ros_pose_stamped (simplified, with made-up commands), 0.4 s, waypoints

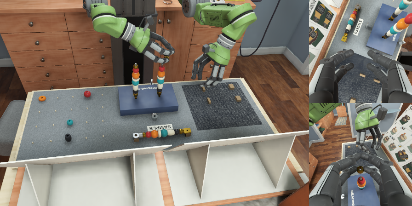R 520 69 254, 15 87 -47, 99 -17 0, 0, tips 18 -6 146, 18 8 146, -18 14 147, -18 -16 147. L 592 188 179, 15 -40 -90, -94 -34 0, 31, tips 18 23 147, 18 -23 147, -18 -24 146, -18 24 147. Base. Camera 1249 -132 757, -69 16 -71, 16 99 6
right_pose: {position: {x: 0.5202, y: 0.0687, z: 0.2543}, orientation: {x: -0.656, y: -0.552, z: -0.394, w: 0.331}}
right_gripper: {position: 0.0000}
right_thumb: {thumb_x: 0.0184, thumb_y: -0.0055, thumb_z: 0.1459}
right_index: {index_x: 0.0184, index_y: 0.0076, index_z: 0.1456}
right_middle: {middle_x: -0.0184, middle_y: 0.0140, middle_z: 0.1466}
right_ring: {ring_x: -0.0184, ring_y: -0.0162, ring_z: 0.1468}
left_pose: {position: {x: 0.5924, y: 0.1882, z: 0.1791}, orientation: {x: 0.800, y: -0.559, z: 0.180, w: 0.126}}
left_gripper: {position: 0.0310}
left_thumb: {thumb_x: 0.0184, thumb_y: 0.0235, thumb_z: 0.1467}
left_index: {index_x: 0.0184, index_y: -0.0235, index_z: 0.1466}
left_middle: {middle_x: -0.0184, middle_y: -0.0241, middle_z: 0.1463}
left_ring: {ring_x: -0.0184, ring_y: 0.0241, ring_z: 0.1466}
base: {forward: 0.0000, left: 0.0000, turn_left: 0.000}

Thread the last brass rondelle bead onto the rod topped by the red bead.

right_pose: {position: {x: 0.5199, y: 0.0665, z: 0.2535}, orientation: {x: -0.656, y: -0.552, z: -0.394, w: 0.331}}
right_thumb: {thumb_x: 0.0184, thumb_y: -0.0034, thumb_z: 0.1449}
right_index: {index_x: 0.0184, index_y: 0.0037, index_z: 0.1443}
right_middle: {middle_x: -0.0184, middle_y: 0.0084, middle_z: 0.1448}
right_ring: {ring_x: -0.0184, ring_y: -0.0110, ring_z: 0.1452}
left_pose: {position: {x: 0.5922, y: 0.1879, z: 0.1786}, orientation: {x: 0.798, y: -0.560, z: 0.184, w: 0.128}}
left_gripper: {position: 0.0311}
left_thumb: {thumb_x: 0.0183, thumb_y: 0.0235, thumb_z: 0.1462}
left_index: {index_x: 0.0184, index_y: -0.0236, index_z: 0.1465}
left_middle: {middle_x: -0.0184, middle_y: -0.0242, middle_z: 0.1462}
left_ring: {ring_x: -0.0184, ring_y: 0.0246, ring_z: 0.1466}
base: {forward: 0.0006, left: -0.0005, turn_left: -0.001}
